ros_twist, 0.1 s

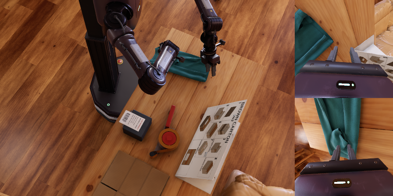R 311 -89 70, 5 34 -94, -15 -93 -34, 22. L 552 -151 119, 25 -36 -90, 60 -67 43, 40. Base. Camera 374 -1056 1624, -8 41 -91, 98 19 0

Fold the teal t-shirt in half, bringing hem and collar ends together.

right_twist: {linear: {x: 0.000, y: 0.000, z: 0.000}, angular: {x: 0.00, y: 0.00, z: 0.00}}
right_gripper: {position: 0.022}
left_twist: {linear: {x: -0.026, y: 0.115, z: -0.051}, angular: {x: -0.08, y: 0.58, z: 0.66}}
left_gripper: {position: 0.040}
cmd_vel: {linear: {x: 0.000, y: 0.000}, angular: {z: 0.00}}
